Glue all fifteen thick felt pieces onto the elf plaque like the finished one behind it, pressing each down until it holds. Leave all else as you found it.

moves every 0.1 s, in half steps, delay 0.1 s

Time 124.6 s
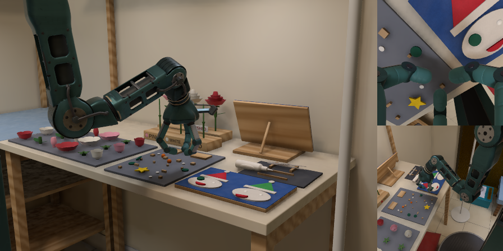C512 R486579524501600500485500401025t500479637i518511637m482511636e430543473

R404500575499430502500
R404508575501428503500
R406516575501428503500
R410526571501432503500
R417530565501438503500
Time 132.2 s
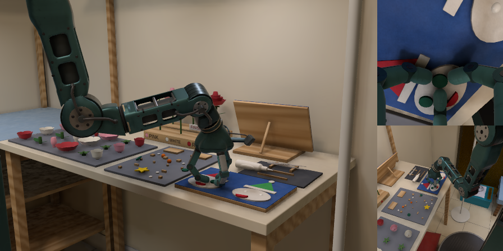C512 R514594499500600500436500423024t500480636i518510636m482510636e438542473

R504484500m499500501
R521484496i501500501
R533492494t500499501
R528502496
R512508498
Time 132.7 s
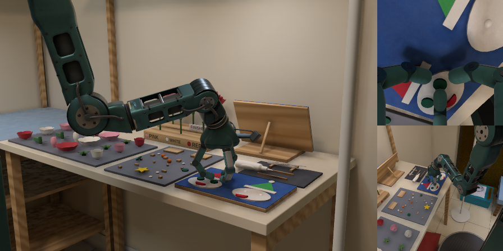C512 R519592498500600500436500423026t500479637i518511637m482511636e443541473

R501510498
R496508498
R496508500
hold
hold
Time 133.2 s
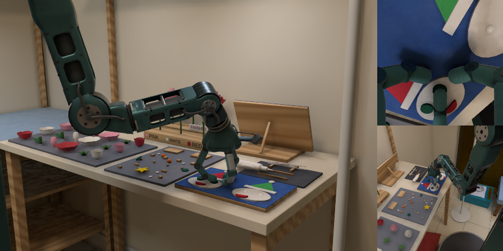C512 R519593498500600500436500423025t500478637i518511637m483510635e443541473

Rm498501502
hold
Rm497501503
hold
Rm497502503
hold
R500500500
R502494501m496502504
R502490501
R500486500
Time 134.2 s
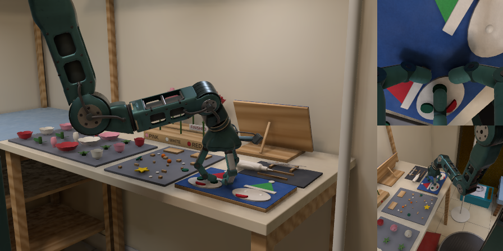C512 R519592498500600500436500423027t500478637i518511637m480512638e443541473

R497468501m501500499
R492452510500498500500m502499498
R474446537500490500500
R453454567500482500500t500501500m502499499
R435474588500476500500
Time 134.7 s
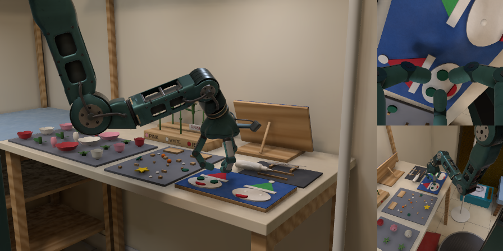C512 R516583503501600500440500420026t500478637i518511637m481511637e442541475

R429494596500474500500
R428514594499472502500
R436524586501474503500
R451526566502480501500
R468524545502486501500
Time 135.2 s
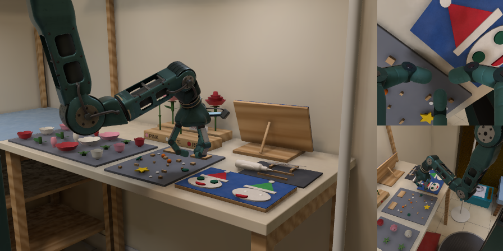C512 R499584526500600499459499409025t500479637i518511637m482510637e436542477

R484516524
hold
hold
hold
hold
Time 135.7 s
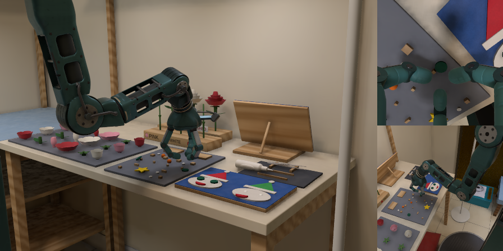C512 R496586531500600500463500407025t500479637i518511637m482510637e436542478

R501518498
R501536498
R499542497
R500534500
R500524500
